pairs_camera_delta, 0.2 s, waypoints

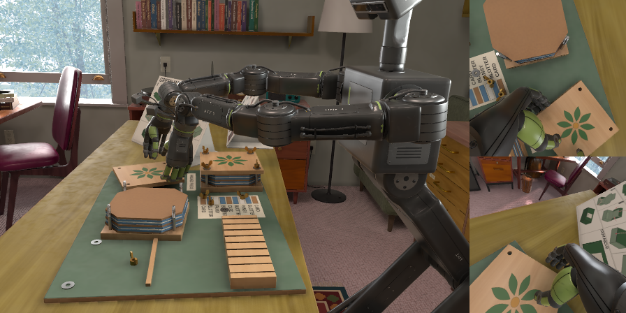R -279 -6 1424, -10 100 1, -45 -5 89, 61, tips 15 9 125, 21 85 125, 4 84 126, -13 85 122, -28 87 109. L -211 25 1286, -45 37 82, -10 -93 36, 60, tips 15 -10 125, 21 -84 125, 4 -84 125, -12 -85 122, -27 -87 109. Base. Camera 508, 2 -95 -31

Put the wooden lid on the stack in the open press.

R: position x=-1 y=+18 z=+6 rotation rx=+0.3 ry=-0.7 rz=-0.3 thumb thumb_x=+1 thumb_y=+0 thumb_z=+0 index index_x=+0 index_y=+0 index_z=+0 middle middle_x=+0 middle_y=-1 middle_z=+0 ring ring_x=+0 ring_y=+0 ring_z=+0 little little_x=+0 little_y=+1 little_z=+0 | L: position x=-1 y=+19 z=+8 rotation rx=-0.2 ry=+0.2 rz=+0.2 grip=-1 thumb thumb_x=+0 thumb_y=+0 thumb_z=+0 index index_x=+0 index_y=-1 index_z=+0 middle middle_x=+0 middle_y=+0 middle_z=+0 ring ring_x=+0 ring_y=+0 ring_z=+0 little little_x=+0 little_y=-1 little_z=+0 | base forward=+0 left=+0 turn_left=+0.0
